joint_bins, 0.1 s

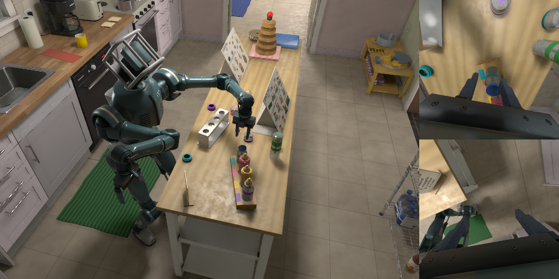R joints 85 -23 62 115 82 115 78, 349 -394 254, 0 -1 -100, 16 -99 1, 110. L joints 82 47 -72 88 -92 96 -40, 518 249 174, 3 -12 -99, 99 17 1, 47. Torso joints 371. Base. Camera 1091 -898 1297, -42 61 -67, 83 56 0

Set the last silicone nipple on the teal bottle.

128 128 128 128 128 128 128 255 123 140 127 137 127 125 125 109 128 128 128 128
